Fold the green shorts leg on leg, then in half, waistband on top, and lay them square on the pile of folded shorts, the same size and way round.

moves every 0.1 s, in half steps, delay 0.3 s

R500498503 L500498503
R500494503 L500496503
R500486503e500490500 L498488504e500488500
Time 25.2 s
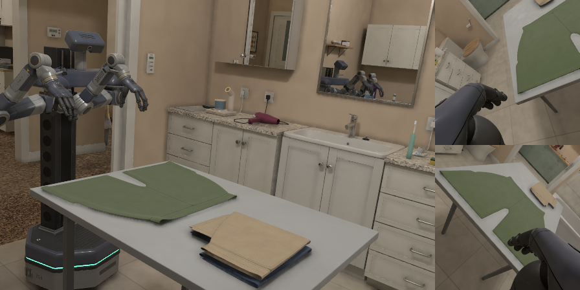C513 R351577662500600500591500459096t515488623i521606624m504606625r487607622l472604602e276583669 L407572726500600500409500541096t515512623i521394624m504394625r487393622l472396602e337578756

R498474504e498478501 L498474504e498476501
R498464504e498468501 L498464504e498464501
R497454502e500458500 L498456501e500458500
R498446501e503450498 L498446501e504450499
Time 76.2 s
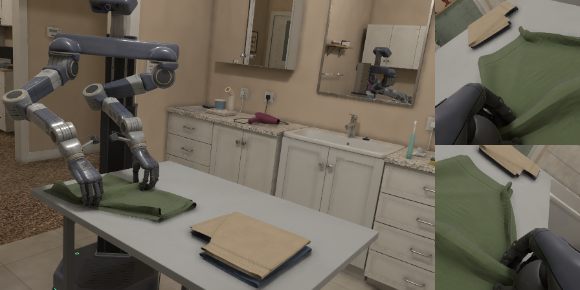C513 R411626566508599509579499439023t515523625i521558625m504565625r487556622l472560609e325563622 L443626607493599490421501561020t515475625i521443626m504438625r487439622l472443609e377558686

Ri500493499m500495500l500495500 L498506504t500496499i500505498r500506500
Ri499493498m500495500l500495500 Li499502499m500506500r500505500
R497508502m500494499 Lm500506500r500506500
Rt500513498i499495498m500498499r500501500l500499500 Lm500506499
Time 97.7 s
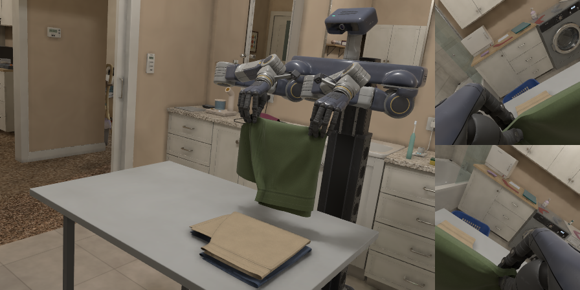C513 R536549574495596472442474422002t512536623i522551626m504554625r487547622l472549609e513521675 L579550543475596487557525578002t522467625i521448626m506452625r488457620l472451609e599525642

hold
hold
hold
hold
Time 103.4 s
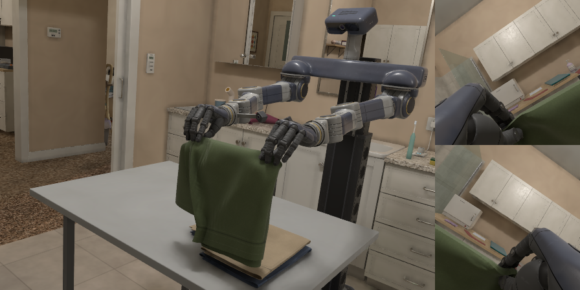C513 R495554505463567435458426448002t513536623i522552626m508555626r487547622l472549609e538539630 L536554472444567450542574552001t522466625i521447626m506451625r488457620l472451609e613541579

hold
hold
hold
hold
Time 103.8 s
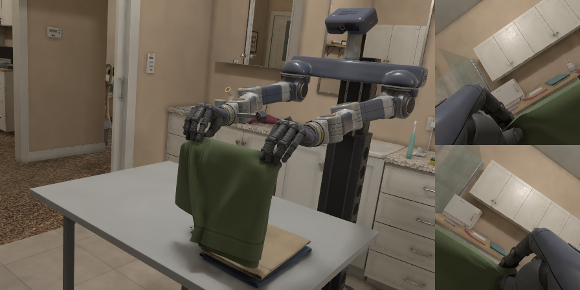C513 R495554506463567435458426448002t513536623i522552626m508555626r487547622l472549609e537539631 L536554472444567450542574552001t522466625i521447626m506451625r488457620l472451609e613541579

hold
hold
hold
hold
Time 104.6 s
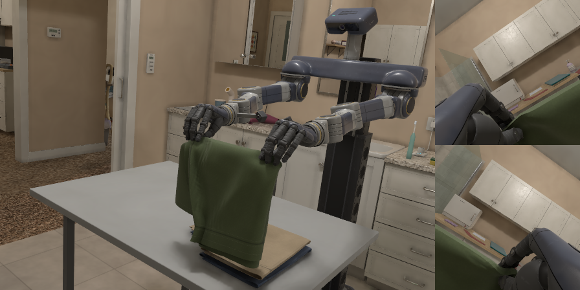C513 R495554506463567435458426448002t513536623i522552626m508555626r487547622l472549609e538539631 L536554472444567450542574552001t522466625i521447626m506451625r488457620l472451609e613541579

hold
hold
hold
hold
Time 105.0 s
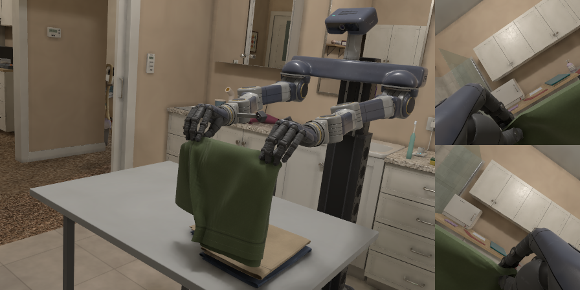C513 R495554506463567435458426448002t513536623i522552626m508555626r487547622l472549609e538539631 L536554472444567450542574552001t522466625i521447626m506451625r488457620l472451609e613541579

hold
hold
hold
hold
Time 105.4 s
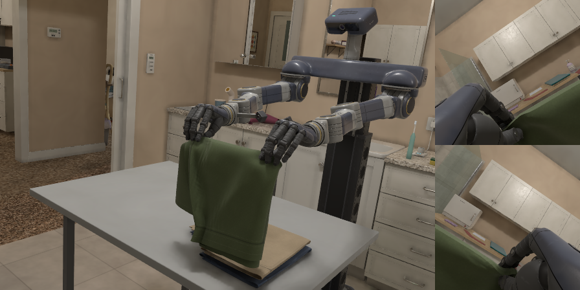C513 R495554506463567435458426448002t513536623i522552626m508555626r487547622l472549609e538539631 L536554472444567450542574552001t522466625i521447626m506451625r488457620l472451609e613541579

hold
hold
hold
hold
B506500500
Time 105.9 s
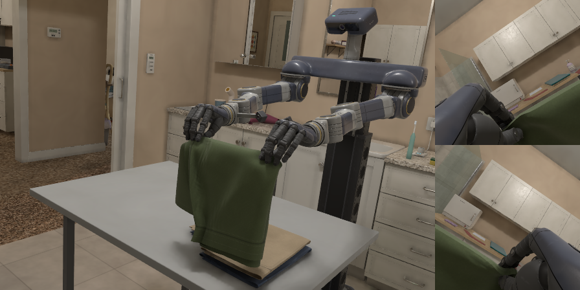C513 R495554506463567435458426448002t513536623i522552626m508555626r487547622l472549609e537539631 L536554472444567450542574552001t522466625i521447626m506451625r488457620l472451609e613541579

B517500500
B527500500
B530500500
B526500500
B516500500
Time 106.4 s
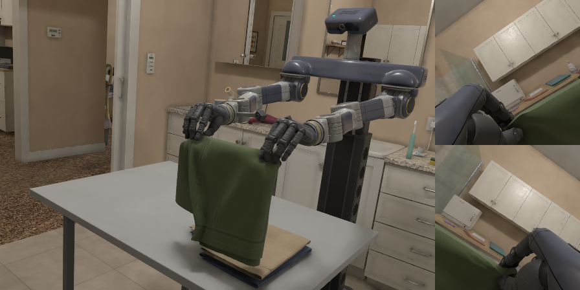C513 R494553504463566435458425448002t513536623i522552626m508555626r487547622l472549609e536539628 L535553471444566450542575552001t522466625i521447626m506451625r488457620l472451609e611541576

hold
L512482518
hold
hold
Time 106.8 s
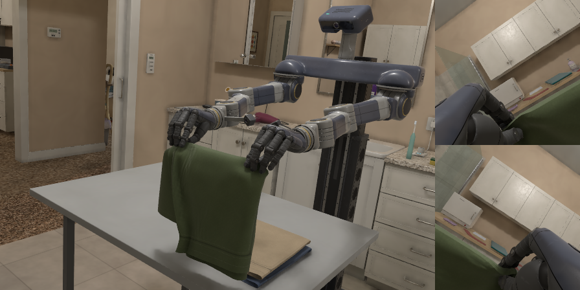C513 R486556493463567436458426447002t513536623i522552626m508555626r487547622l472549609e529539620 L527556459445567451543574552001t522466625i521447626m506451625r488457620l472451609e604541567

hold
hold
hold
hold
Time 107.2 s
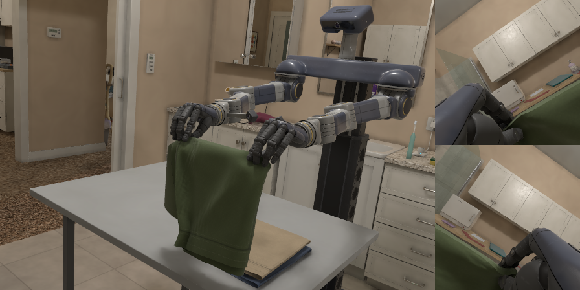C513 R487553496463566435458425448002t513537623i522552626m508555626r487547622l472549609e529539620 L528553462444566450542575552001t522466625i521447626m506451625r488457620l472451609e605541568

hold
hold
hold
hold
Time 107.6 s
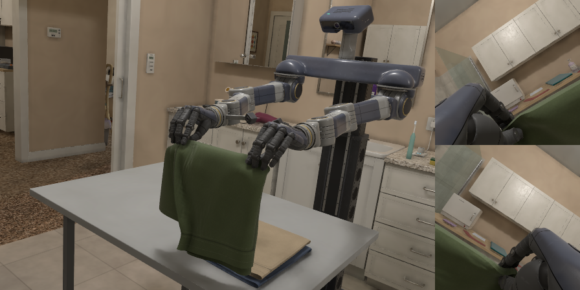C513 R487554494463567435458426448002t513537623i522552626m508555626r487547622l472549609e529539620 L528554461444567450542574552001t522466625i521447626m506451625r488457620l472451609e605541568

hold
R504496505
hold
hold
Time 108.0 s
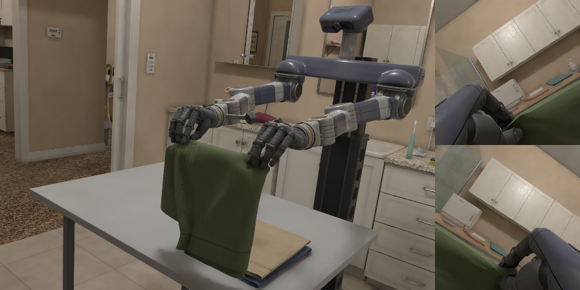C513 R487554494463567435458426448002t513537623i522552626m508555626r487547622l472549609e529539620 L528554461444567450542574552001t522466625i521447626m506451625r488457620l472451609e605541567

R502504503 L504502505
R502510503 L504510505
R504516505 L504514505
R504518505 L505516506
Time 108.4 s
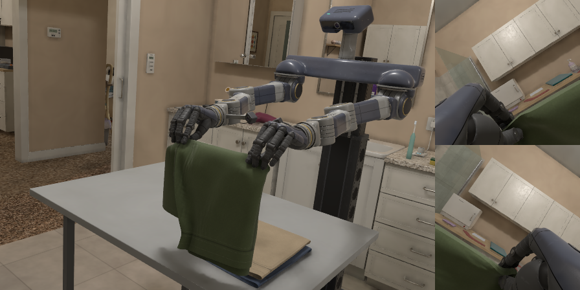C513 R487554495463567435458426448002t513537623i522552626m508555626r487547622l472549609e529539620 L528554461444567450542574552001t522466625i521447626m506451625r488457620l472451609e605541568

R504520505 L505520506
R505522506 L503522507
R505524506 L505524506
R506528508 L506526508
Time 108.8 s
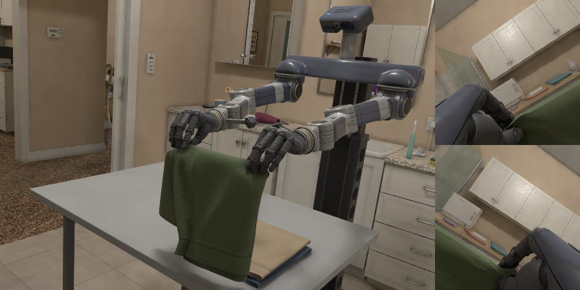C513 R487558494463567435458426448002t513537623i522552626m508555626r487547622l472549609e530541619 L528558461444567450542574552001t522466625i521447626m506451625r488457620l472451609e605543568

R509528511 L509526511
R511524514 L512524516
R515522522 L516522523
R516520526 L518520526
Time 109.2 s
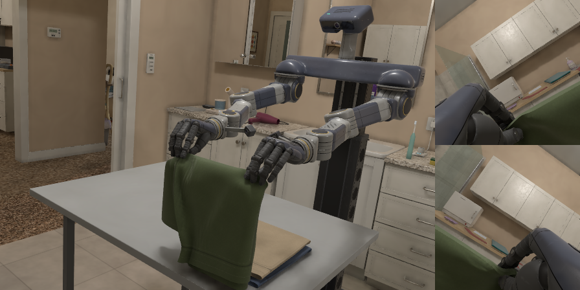C513 R487563495463567435458426448002t513537623i522552626m508555626r487547622l472549609e531544620 L528563461444567450542574552001t522466625i521447626m506451625r488457620l472451609e606546567

R517522528 L518518526
R517520525e488514517 L517520525
R519520523 L519522523
R520518525 L522520524e493516523
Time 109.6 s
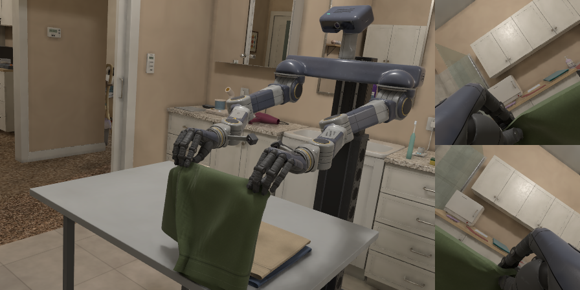C513 R489569497463567435458426448002t513537623i522552626m508555626r487547622l472549609e528549624 L530569464444567450542574552001t522466625i521447626m506451625r488457620l472451609e604552573

R520518525 L520516525
R518516526 L520514528
R521514527 L521514527
R521512527 L523514525
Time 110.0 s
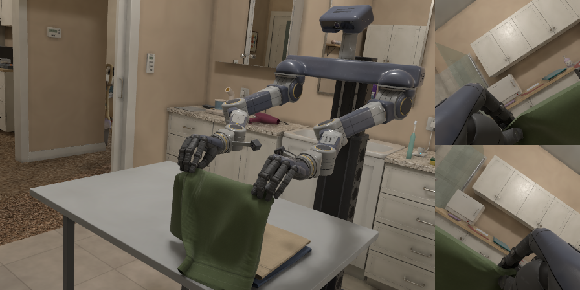C513 R493575503463567435458426448002t513537623i522552626m508555626r487547622l472549609e525553629 L534575470444566450542574552001t522466625i521447626m506451625r488457620l472451609e602557580

R521512527 L523510525
R521512527 L521510527
R521510529e492512519 L522510528
R522508528499500498500e492510519 L522510528
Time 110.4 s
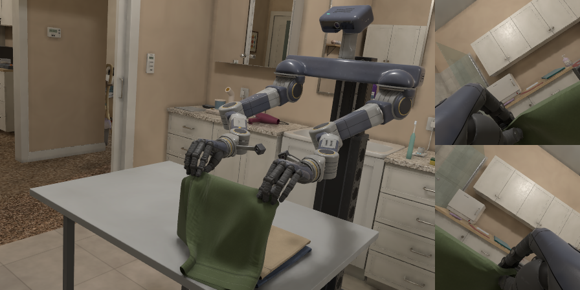C513 R497579508463566435458426448002t513537623i522552626m508555626r487547622l472549609e523557634 L538579475444566450542574552001t522466625i521447626m506451625r488457620l472451609e601561587

R521508529e494512518 L522510528
R521510529 L522510528
R521510527 L521510527e500512523
R521512527 L521510527e502510522
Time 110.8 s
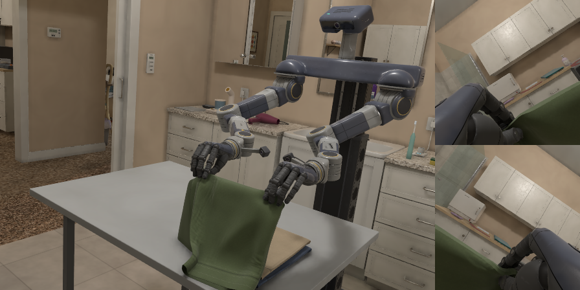C513 R502581514463566435458426448002t513537623i522552626m508555626r487547622l472549609e521560639 L543581481444566450542574552001t522466625i521447626m506451625r488457620l472451609e601566593

R521514527 L520512525
R520512525 L520514525
R519512521502500499500 L519514523503500500500
R516510520 L518510519
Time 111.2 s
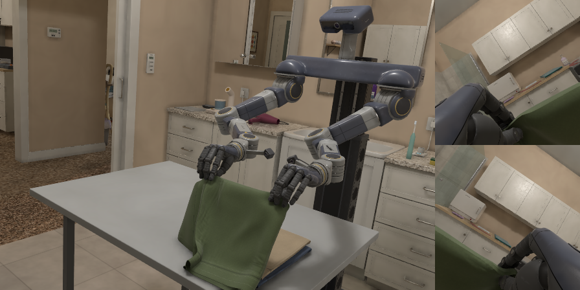C513 R506584520463566435458426448002t513537623i522552626m508555626r487547622l472549609e520564644 L547584487444566450542574552001t522466625i521447626m506451625r488457620l472451609e601569600

R515510519 L515508516
R512510516 L512510516
R510508513 L510508513
R510504510502500499500 L510506510502500499500
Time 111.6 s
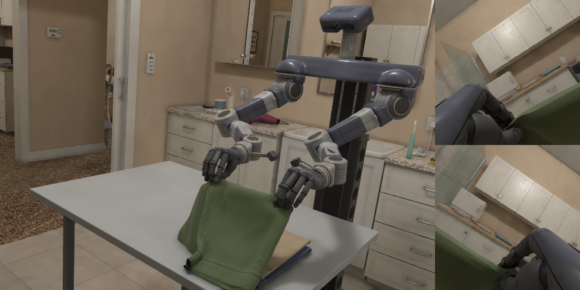C513 R510587524464567435457426448002t513537623i522552626m508555626r487547622l472549609e520567648 L551587491444567451542574553001t522466625i521447626m506451625r488457620l472451609e603573604

R507500505
hold
R501498502
hold
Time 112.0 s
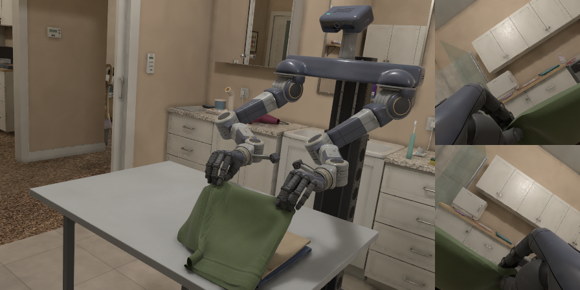C513 R512589527464567436457427448002t513537623i522552626m508555626r487547622l472549609e520569650 L552589493444567451542574553001t522466625i521447626m506451625r488457620l472451609e604575607

hold
hold
R503498500
R502498499e497492493 L501498502
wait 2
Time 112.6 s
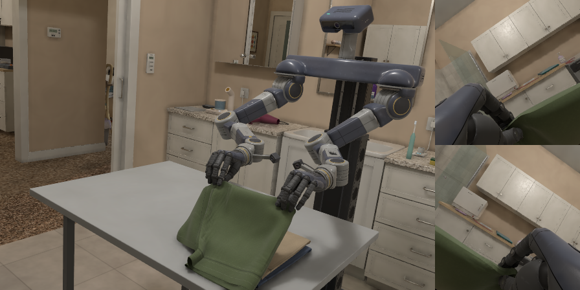C513 R512590527464568436457427447002t513537623i522552626m508555626r487547622l472549609e520569650 L553589494445568452543573553001t522466625i521447626m506451625r488457620l472451609e604575607

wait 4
L502498503
R505502506 L505502506
R509506511 L507506512
R512510516 L512508516e502504509
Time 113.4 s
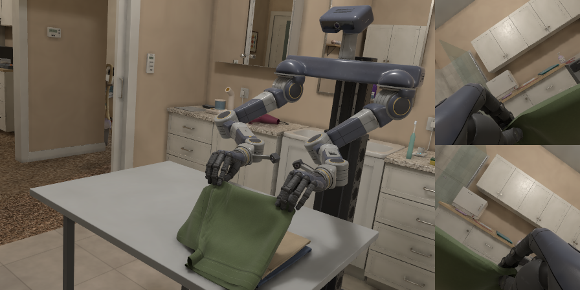C513 R512589527464568436457427447002t513537623i522552626m508555626r487547622l472549609e520568649 L553589494445568452543573553001t522466625i521447626m506451625r488457620l472451609e604575607

R515512519 L515512516502500499500
R516516520502500499500 L516516520
R517520522 L519520523
R519520523503500500500 L519520523502500499500
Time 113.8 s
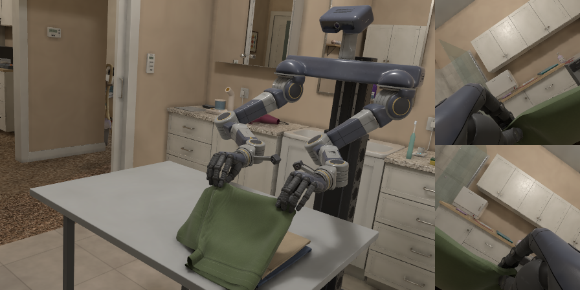C513 R513591528464568436457427447002t512537623i522552626m508555626r487547622l472549609e520570651 L553591495445568452543573553001t522466625i521447626m506451625r488457620l472451609e604576609

R520520525 L520522522
R520520525502500499500 L520520525502500499500
R519520523e504510515 L520520525502500499500
R519520523502500499500e503508513 L520520525502500499500
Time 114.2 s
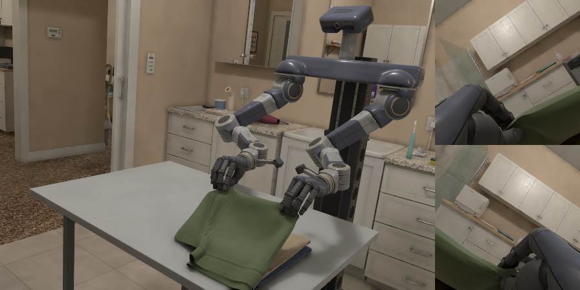C513 R516596533464569437456428446002t512537623i522552626m508555626r487547622l472549609e521573655 L557595500446569452544572554001t522466625i521447626m506451625r488457620l472451609e607579613

R519520523e504512515 L519520523502500499500
R520520525502500499500 L519522523503500498500
R519520523503500498500 L519520523e511508517
R519522523 L520522525502500499500e514508517
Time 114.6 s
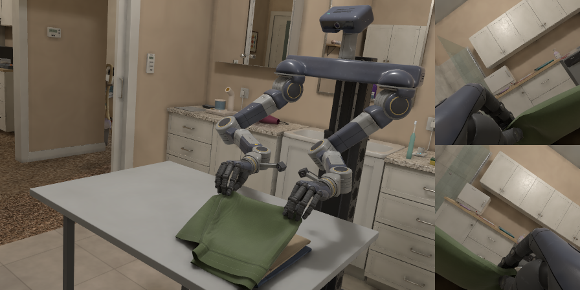C513 R520601538465570438455429445002t512537623i522552626m508555626r487547622l472549609e522576658 L561600505446570453544571555001t522466625i521447626m506451625r488457620l472451609e611583618

R519520523502500499500 L520520525502500499500
R520520525502500499500 L522520524503500498500
R520518525503500498500 L519520523
R520520525 L519520523503500498500
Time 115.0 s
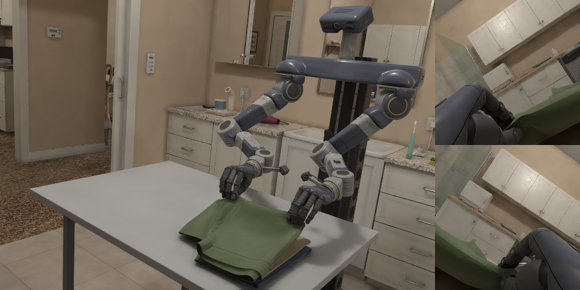C513 R524606543466572439455431444002t512537623i522552626m508555626r487547622l472549609e524579662 L565605510447571454545570556001t522466625i521447626m506451625r488457620l472451609e614586623

R517518525503500498500 L519520523503500498500
R517516522e503504510 L517516522503500498500
R515514519502500499500 L515512519
R514510514502500499500 L512512516502500499500
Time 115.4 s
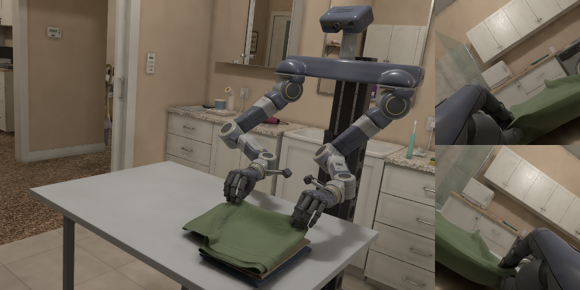C513 R528610548467573440454432443002t512536623i522552626m508555626r487548622l472549609e526582666 L569610515448573455546568557001t522466625i521447626m506451625r488457620l472451609e619588627

R509508511503500498500 L510510513502500499500
R505504506 L505504506502500499500
hold
hold
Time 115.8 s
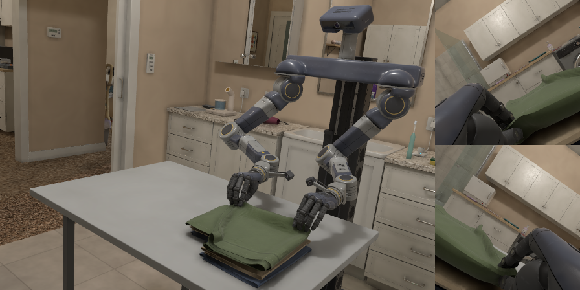C513 R531614552468574441453434442002t512536623i522552626m508555626r487548622l472549609e527583669 L571613519449574456547566558001t522466625i521447626m506451625r488457620l472451609e622590631

hold
L504498502
R502500503 L502500503
R502502506502500499500 L502504506502500499500
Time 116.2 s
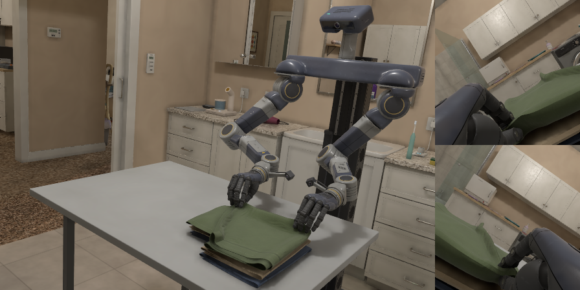C513 R531614553469575442452435441002t512536623i522552626m508555626r487548622l472549609e527584669 L572614520450575457547566559001t522466625i521447626m506451625r488457620l472451609e623590631

R503506507503500498500 L503506507503500498500
R503506507503500498500 L503504507505500496500
R503506507503500498500 L502504506505500496500
R502506509505500496500 L502506506503500498500e487492500
L502506506503500498500
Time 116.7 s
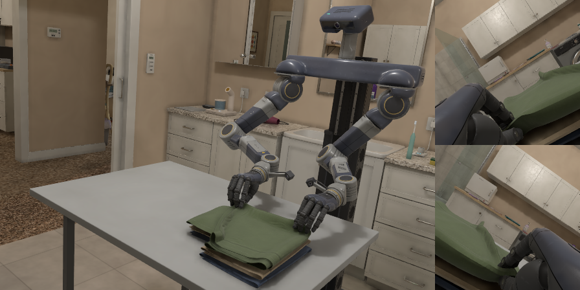C513 R531615553469576443452436441002t512536623i522552626m508555626r487548622l472549609e527584670 L572615521450576458548565559001t522466625i521447626m506451625r488457620l472451609e623590632

L501502504
hold
hold
hold
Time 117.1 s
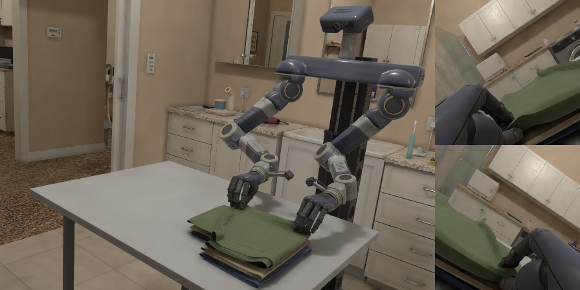C513 R532617555471578445450438439002t512536623i522552626m508555626r487548623l472549609e527584671 L572616522452578460550562561002t522466625i521447626m506451625r488457620l472451609e620588633

hold
Rt507534483i496476488m497488493r500501499l500502500 Lt498462480i497524488m499508494r500499500l500498500
Rt505517494i499496498m497498497r500508500l498509501 Lt496480492i499505498m499497498r499489502l499492501
Rt503495501i499511500m498511499r500516500l499519501 Lt493503499i500490499m499485500r499479502l499480501
Rt503487502i499515500m499513499r500517500l500520500 Lt493512500i499485499m500482500r499476502l500479500
Rt502484501i498519499m499513499r501511499l502513499 Lt493514501i500482499m500483500r500485500l501486499
Ri499511498m499508500r501508499l501507499 Lt496511500i500489499m500491500r501492500l501494499
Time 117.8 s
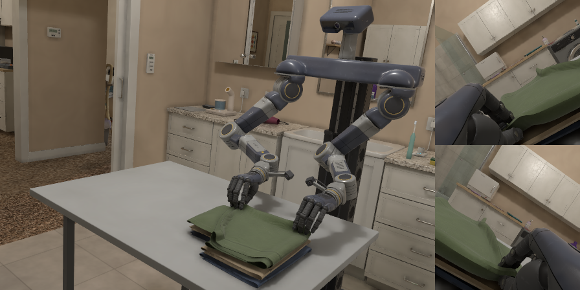C513 R532617555471578445450438439003t512537623i522553627m505556626r487550622l472552609e527584671 L572617522452578460550561561003t522465624i521446627m504449625r488453620l472449610e620588633

Rt500496500i500503499m500502500l501503500 Lt499503500i500497499m500497500
Rt500500501 Li500502500m500501500
Rt500502500 Lt501499500
Ri500499500 L503496500t501499500
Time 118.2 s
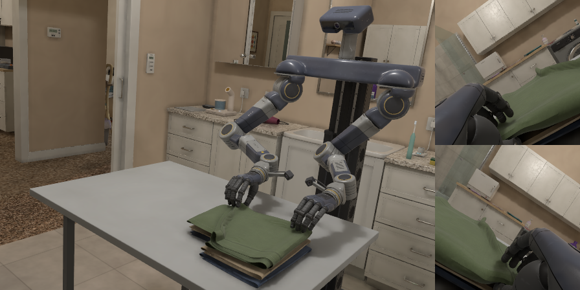C513 R532617555471578445450438439033t515523624i521572626m504571625r487567621l472571609e527584671 L572617522452579460550561561034t514477624i521428626m504429625r487431622l472429609e620588633

R502496503t500501500 L502496503i500501500
L502496503
R504496502
R504496502 L504496502
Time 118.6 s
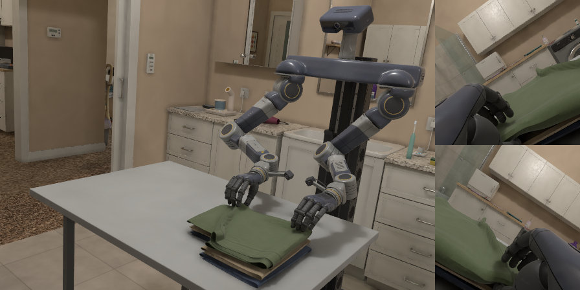C513 R532617555471578445450438439031t515524624i521570625m504570625r488570621l472573610e527584671 L572616522452578460550561561032t515477624i521430626m504430625r488430622l472428609e620588633

R504496502 L504496502
R504496505 L504496505
R505496506 L505496506
R506496508 L507496509
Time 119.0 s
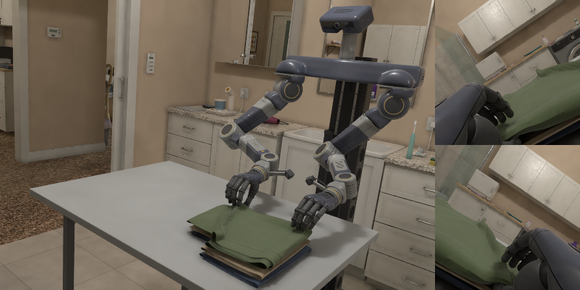C513 R532616555471578445450438439032t515524625i521570625m504570625r488570621l472573610e527584671 L573616523452578460550561561032t515477624i521430626m504430625r488430622l472428609e620588633

R510496513 L510496513
R514494517 L512494516
R515490522 L519490518
R516486526502500499500e493494513 L523488520502500499500
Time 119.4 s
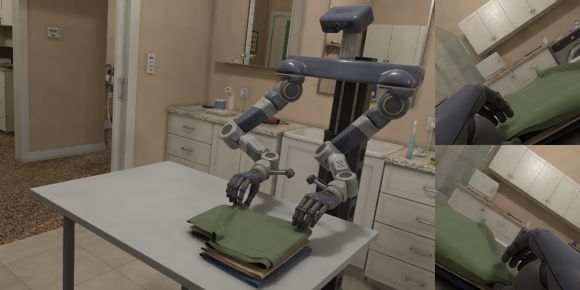C513 R533615557471578445450438439032t515524625i521570625m504570625r488570621l472573610e527584672 L574615524452578460550561561032t515477624i521430626m504430625r488430622l472428609e620588634

R512482531505500496500 L527482522503500498500
R515478534506500495500 L529476523506500495500
R516472536508500494500 L530470525508500494500
R516464536509500493500 L530466525509500493500
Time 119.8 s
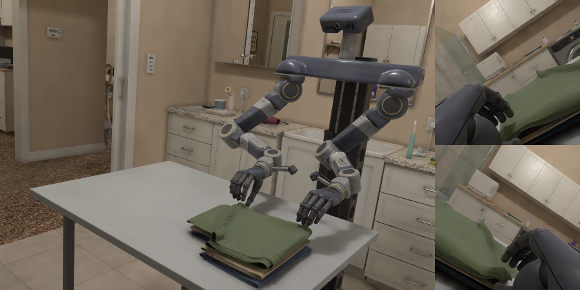C513 R536614561471578445450439439032t515524625i521570625m504570625r488570621l472573610e527584675 L577614527453579461550561562032t515477624i521430626m504430625r488430622l472428609e622587638

R515458534512500493500 L530460522511500491500
R514454530515500490500 L528454519514502489500e461466493
R510454525514500489500 L524454514516502488500
R506454521514500489500e478476489 L520454509514500489500
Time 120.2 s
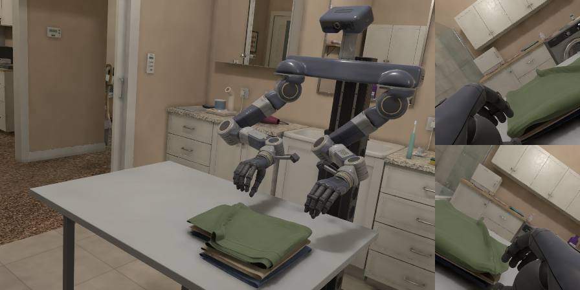C513 R539607570476583451447446435031t515524625i521570625m504570625r488570621l472573610e524581679 L584607533457583466553554565032t515477624i521430626m504430625r488430622l472428609e619583642

R504458517513500490500e479476486 L519458505513498490500
R503464513509500493500 L517466502511500494500
R502476509506500495500 L511476501507500497500
hold
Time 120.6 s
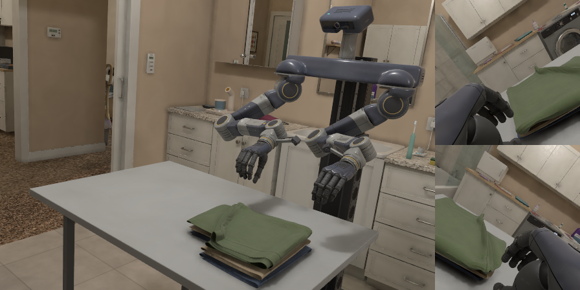C513 R541597575483590460443458430031t515524625i521570625m504570625r488570621l472573610e521577679 L589597536464590475557542570032t515477624i521430626m504430625r488430622l472428609e611577640

R501496502 L503496500
R501498502
hold
hold
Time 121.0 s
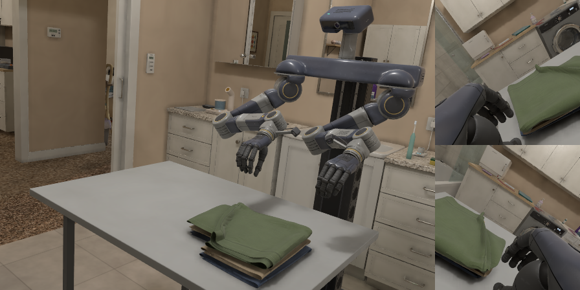C513 R541593577486592463441463428031t515524625i521570625m504570625r488570621l472573610e519574677 L591593537467592479558537572032t515477624i521430626m504430625r488430622l472428609e607574636

hold
R502500499 L502502499
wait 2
R503500500
hold
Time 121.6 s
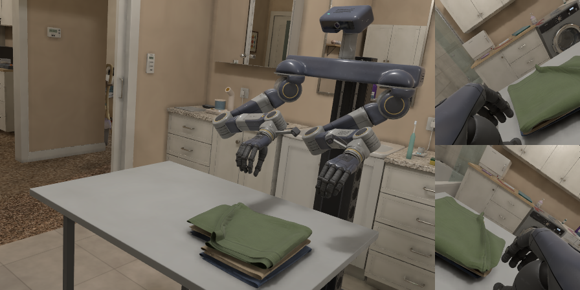C513 R541593577486592463441462428031t515524625i521570625m504570625r488570621l472573610e519574678 L591593536467592479558537572032t515477624i521430626m504430625r488430622l472428609e607574636

R503500500 L501500502
R503508500e498508497 L501510502e499508498
R503524500e498524497 L501526502e499526498
R501540502e500540500 L503540500e499540498
R501548502e501546502 L503548500e502546499
R503548500e501546502 L503548500e503546500
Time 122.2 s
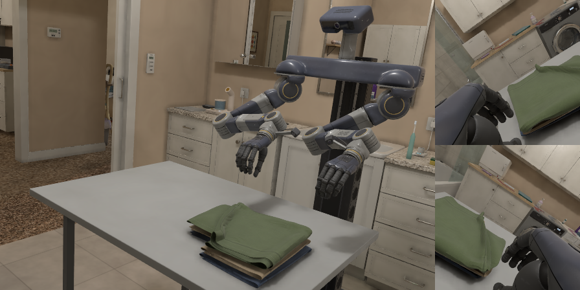C513 R541594577486592463441462428031t515524625i521570625m504570625r488570621l472573610e519575677 L590594536467592479558537572032t515477624i521430626m504430625r488430622l472428609e607574636

R503542500e502542499 L501542502e502542499
R503530500e496536495 L501528502e495536497
Re496520495 L501512502
hold
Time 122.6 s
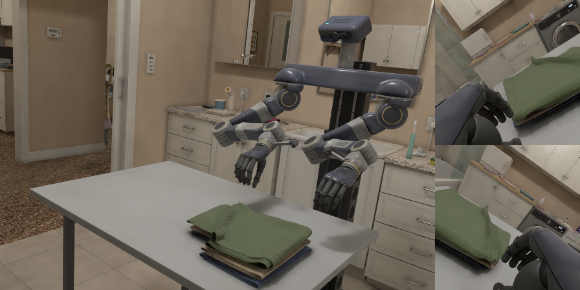C513 R541603577486592463441462428031t515524625i521570625m504570625r488570621l472573610e519584678 L591603536467592479558537572032t515477624i521430626m504430625r488430622l472428609e607584636

hold
hold
hold
R498496491501498502500t500505500i500496500m500497501r500496500l500497500
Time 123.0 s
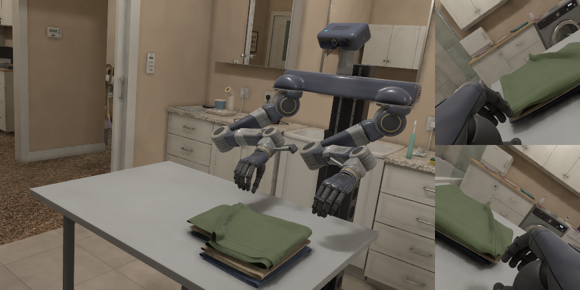C513 R540608576486592463441462428031t515524625i521570625m504570625r488570621l472573610e518589677 L590608536467592479558537572032t515477624i521430626m504430625r488430622l472428609e607589636

R495490481m500496501l500496500
R494486474501498502500t500505500i500496500m500495500r500496500l500495500
R494482467501498504500t500505500i500495500m500494500r500496500l500495500
R493480459502496506500t500505500m500494500r500496500l500494500
